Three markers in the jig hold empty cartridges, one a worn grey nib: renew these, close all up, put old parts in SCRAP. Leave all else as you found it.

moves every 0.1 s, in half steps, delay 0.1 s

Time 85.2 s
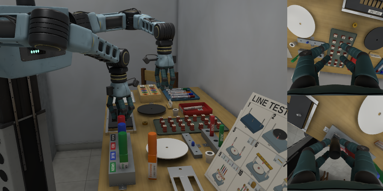C517 R477588478500600500581500442020t518482631i519518631m481518631r481482631e441506416 L521568511500600500472500596026t519521631i519479631m481480631r481520631e485500578

R498498499500342500500
R498498499501342498500t500506500i500495500m500495500r500506500
R496498499501342498500
R496498499500350500500t500506500i500495500m500495500r500506500
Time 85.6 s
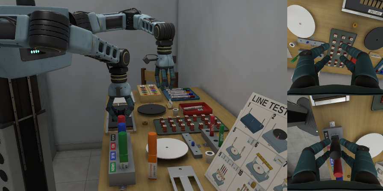C517 R477588478500600500598500521016t518484631i519516631m481516631r481484631e441507415 L521568511500600500472500596026t519521631i519479631m481480631r481520631e485500578

R496500499498390499500t500506500i500495500m500495500r500506500
R498500499500434500500t500506500i500495500m500495500r500506500
Rt500506500i500495500m500495500r500506500
Rt500505500i500495500m500495500r500506500
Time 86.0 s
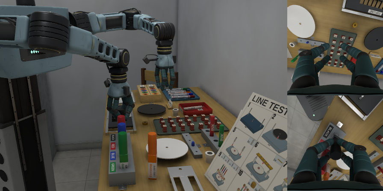C517 R477588478500600500571500571003t518491632i519511631m481511631r481491631e441508415 L521568511500600500472500596026t519521631i519479631m481480631r481520631e485500578

R496498499t500501500i500495500m500499500
Rt500509496i500489495m500488495r500512494
Rt500524484i500467476m500466476r500533475
Rt500537470i500453452m500452452r500546450
